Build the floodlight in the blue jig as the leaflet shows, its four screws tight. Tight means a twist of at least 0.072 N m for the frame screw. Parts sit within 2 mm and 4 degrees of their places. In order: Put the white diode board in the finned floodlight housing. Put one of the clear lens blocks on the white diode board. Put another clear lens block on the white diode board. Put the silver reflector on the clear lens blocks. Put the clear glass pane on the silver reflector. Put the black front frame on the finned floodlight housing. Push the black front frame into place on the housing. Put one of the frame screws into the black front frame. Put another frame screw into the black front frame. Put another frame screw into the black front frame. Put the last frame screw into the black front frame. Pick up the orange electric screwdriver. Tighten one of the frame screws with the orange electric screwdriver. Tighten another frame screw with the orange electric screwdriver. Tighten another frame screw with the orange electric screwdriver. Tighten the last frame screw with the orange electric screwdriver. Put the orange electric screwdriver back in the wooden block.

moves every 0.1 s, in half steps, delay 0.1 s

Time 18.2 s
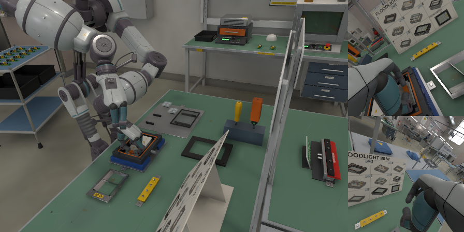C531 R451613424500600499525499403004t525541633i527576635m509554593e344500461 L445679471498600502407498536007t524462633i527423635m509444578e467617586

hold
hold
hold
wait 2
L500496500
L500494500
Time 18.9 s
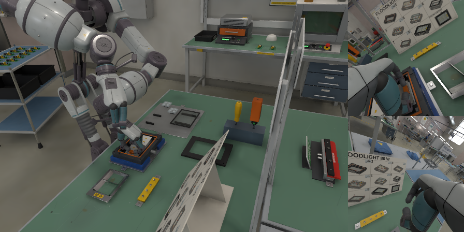C531 R451613424500600499525499403004t525541633i527576635m509554593e344500461 L445679471498600502407497536007t524461633i527423635m509444578e467618586

L500494500
L500494500
Lt504478488
hold
hold
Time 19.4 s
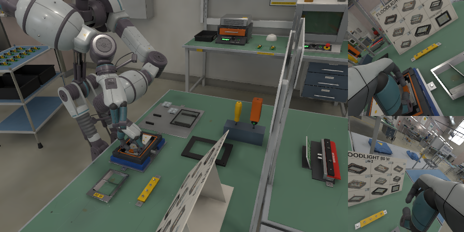C531 R451613424500600499525499403004t525541633i527576635m509554593e344500461 L445677471498600502407497536007t525461633i527423635m509444578e467617586

L499500502499500502500
L499502502492504507500
L498504504488508512500
L500504504489508510500
L502504501
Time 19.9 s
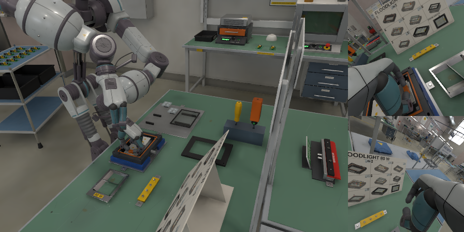C531 R451613424500600500525500403004t525541633i527576635m509554593e344500461 L445678471492600496408494539007t526462633i527423635m509444578e469619590

hold
L498506499
L498506499
L500508500
L500498500
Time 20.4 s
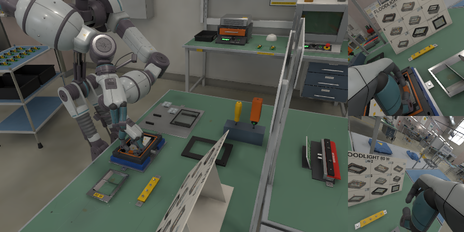C531 R451613424500600500525499403004t525541633i527576635m509554593e344500461 L445679471491599495409494540007t526462633i527423635m509444578e470620592

hold
hold
hold
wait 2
L500496500
L500494500
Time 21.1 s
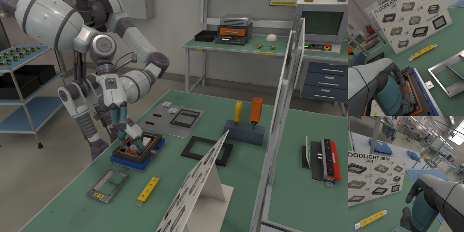C531 R451613424500600500525499403004t525541633i527576635m509554593e344500461 L445679471491599495409494540007t526462633i527423635m509444578e470620592

L500492500
L500492500
hold
L500498500
hold
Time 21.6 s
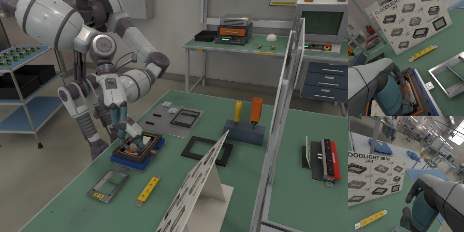C531 R451613424500600500525499403004t525541633i527576635m509554593e344500461 L445677471491599495409494540007t526462633i527423635m509444578e470620592

hold
L500500500499502502500
L502502501498506504500
L503506503498508505500
L501506503
L500506500
L501506498
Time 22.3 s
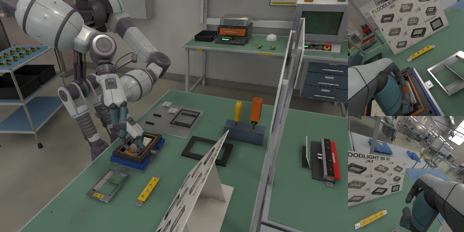C531 R451613424500600500525499403004t525541633i527576635m509554593e344500461 L445678471488599494411492544007t526462633i527423635m509444578e471621594

L500506500
L500506500
hold
hold
hold
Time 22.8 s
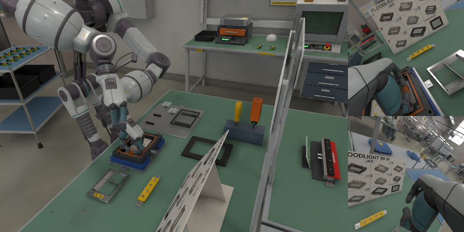C531 R451613424500600500525499403004t525541633i527576635m509554593e344500461 L445680471488599494411492544007t526462633i527423635m509444578e471621594

L500500500t501483491i503515493
Lt500494497i501505498
Lt500501500i499500500
Li499499500
Lt500501500i500499500
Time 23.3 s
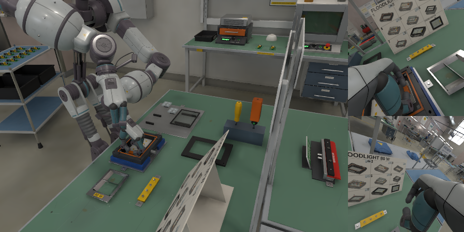C531 R451613424500600499525499403004t525541633i527576635m509554593e344500461 L445680471488599494411492544008t526462633i527423635m509444578e471621594

Lt500502500i500498500
Lm500501504
L500498500t499502500i499497500m500502508
L500494500t498501500i499498500m500502509
L500486500t498504500i499495500m500500508
L500478500t499505500i499495500m500499506
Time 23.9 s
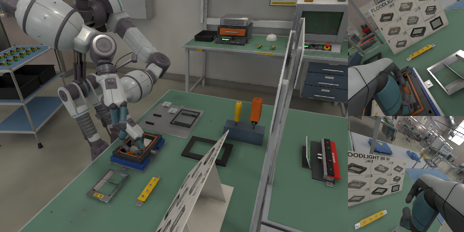C531 R451613424500600500525499403004t525541633i527576635m509554593e344500461 L445679471488599494411492544011t525464633i526420635m509447586e471621594

L500464500m500499504e511478494
L500452500e523460488
L500450500i500499500m500500501e528448486
L499464502e520462489
L500478500
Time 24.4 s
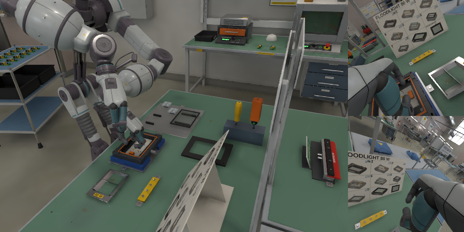C531 R451613424500600500525499403004t525541633i527576635m509554593e344500461 L445669471488599494411492544019t524469633i525415635m509446592e475614592

hold
hold
hold
Lt500501501i499499502
Lt501507510i498490512
Lt501523519i497474519
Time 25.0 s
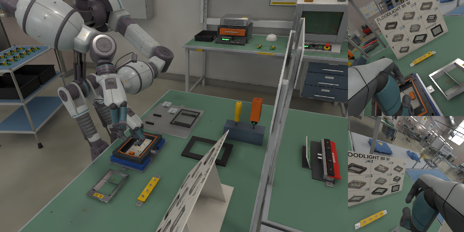C531 R451613424500600499525499403004t525541633i527576635m509554593e344500461 L445667471488599494411492544020t524470634i525413637m509446592e476612592

Lt501535517i498466514
Lt497534507i499471504
Lt496521500i500487499
Li500494498
Lt499503499i500497499
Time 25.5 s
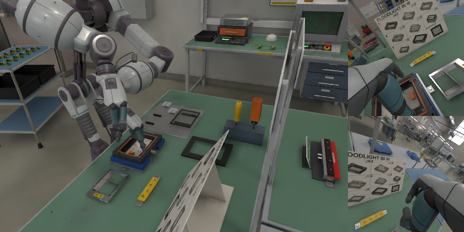C531 R451613424500600499525499403004t525541633i527576635m509554593e344500461 L445667471488599494411492544082t522512652i522373653m509446592e476612592

hold
hold
hold
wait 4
L506492511500504500500t500492501i500510502
L511484525501510498500t500488501i500513502
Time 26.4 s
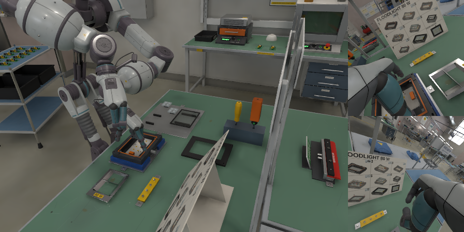C531 R451613424500600500525499403004t525541633i527576635m509554593e344500461 L445667471488599494411492544085t521514652i522370653m509446592e476612592

L521486542499518497500t500487501i500514501
L527494558497526497500t500489500i500511500e555490568
L534500572497532497500t500490500i500510500e564488588
L535500579499534497500t500489500i500510500e562484596
L536502582499536497500t500489500i500511500e560484601
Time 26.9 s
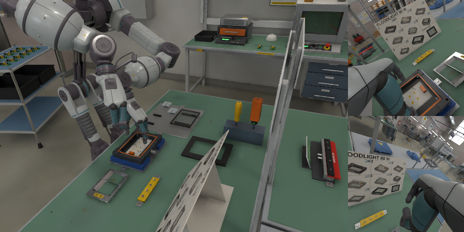C531 R451613424500600500525500403004t525541633i527576635m509554593e344500461 L450664483490599494420495560057t522496653i522390654m509446592e488609606

L537500580499536497500t500495500i500506500e554480605
L538502581499536497500t500496500i500504500e549478605
L538500581497536497500t500496500e545470605
L535504584499536497500t499500500i499500500e540470606
L537500580499536497500t500494500i500507500m500500499e534466605
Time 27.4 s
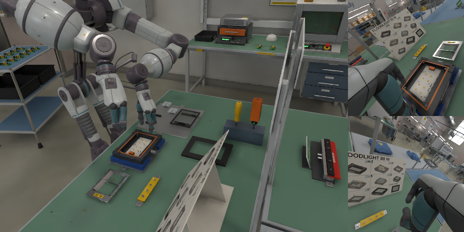C531 R451613424500600500525500403004t525541633i527576635m509554593e344500461 L460665505493600495444500583041t522485653i522401654m509446592e501604633

L538500581499536497500t500499500i500501500m500500501e529462603
L538500581499534497500t500496500i500504500m500500501e525456601
L536502582501534498500t500501500i500497500
L537502580501536498500i500498500
L538502581501536498500t500501500
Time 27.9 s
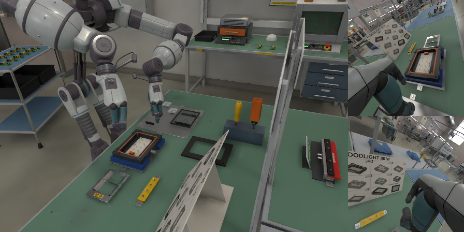C531 R451613424500600500525500403004t525541633i527576635m509554593e344500461 L470665526495600496473502596036t521482653i521404655m509446593e508594660

L538502581501536498500e509438583
L538502581501536498500e508432576
L538500581501536498500e504432570
L537502580501536498500e502436564
L537500578501536498500
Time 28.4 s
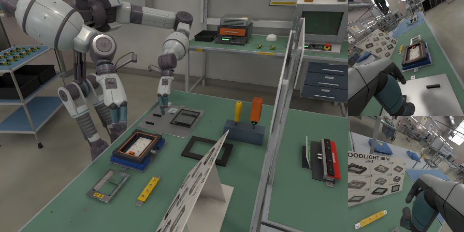C531 R451613424500600500525500403004t525541633i527576635m509554593e344500461 L479665548498600497506503600038t521483653i521402654m509446593e510579682

L537504580503534499500
L536504575503534499500
L532506565503530499500
L525512551503522499500
L514524528502512501500
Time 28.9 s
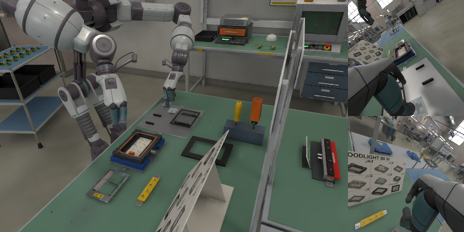C531 R451613424500600500525499403004t525541633i527576635m509554593e344500461 L488666568500600497535503593038t521483653i521402654m509446593e508569697

L507532510502506501500e500510496
L502524501
hold
hold
hold
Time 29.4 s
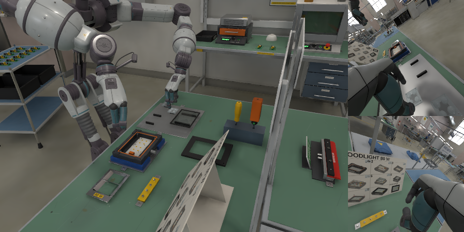C531 R451613424500600500525499403004t525541633i527576635m509554593e344500461 L490671572499600498541502591038t521483653i521402654m509446593e507570698

L502514501
L503532499500498500500
L503542499
L501538498
L500530500
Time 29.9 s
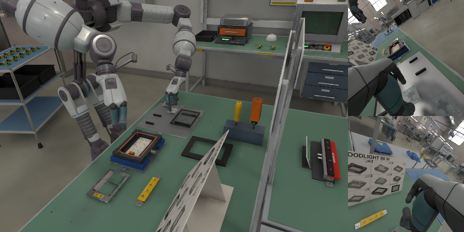C531 R451613424500600499525499403004t525541633i527576635m509554593e344500461 L490676572499600498540502591038t521483653i521402654m509446593e507573697

L502520501
L499510502
hold
L500500500
Lt500498500i500502500
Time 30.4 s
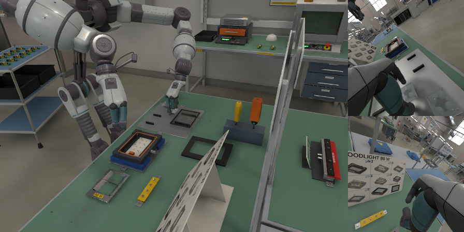C531 R451613424500600499525499403004t525541633i527576635m509554593e344500461 L490681572499600498540502591038t521483653i521402654m509446593e507576696

Lt500495500i500505500
Lt500491500i501508500
Lt500489500i501510500
Lt500498500i500502500m500500499
Lt500497499i500505499m500500496
hold
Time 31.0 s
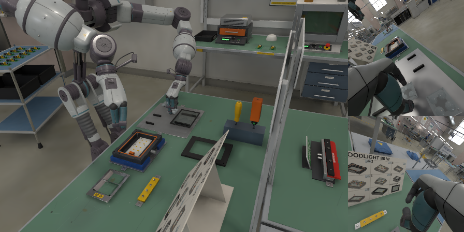C531 R451613424500600499525499403004t525541633i527576635m509554593e344500461 L491681572499600498540502591028t521476653i522408655m509446593e507576696

Lt501494499i501506499m500500496
Lm500500496
Lm500500496
Lm500500496
hold
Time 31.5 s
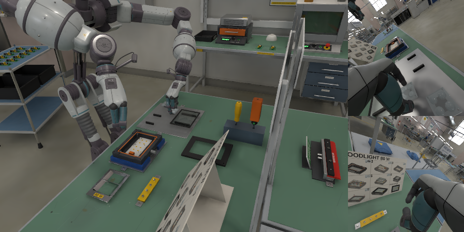C531 R451613424500600500525499403004t525541633i527576635m509554593e344500461 L491681572499600498540502591028t522476653i522410654m509446586e507576696

Lm500500496
hold
L500490500e503490499
L498478499e504484502
L496458494500498500500e502476505
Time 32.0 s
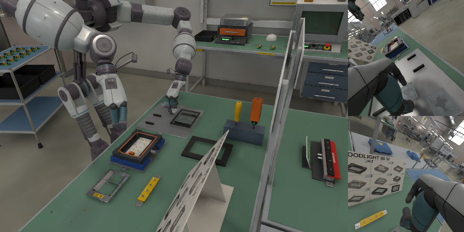C531 R451613424500600499525499403004t525541633i527576635m509554593e344500461 L491681572499600498540502591028t522476653i522410654m509446581e507575696

L493446486500492500500e504472502
L488444468500484500500e508470488
L477458454502478501500e512478473
L472470439500472500500
L468482429500466500500
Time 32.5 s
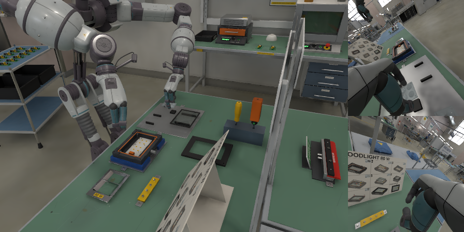C531 R451613424500600499525499403004t525541633i527576635m509554593e344500461 L488668566499600499531501595028t522476653i522410654m509446581e509569694

L465494427500464500500
L467496426498464499500
L465500427498462499500
L465500427498462499500e497562433
L465500425498464499500
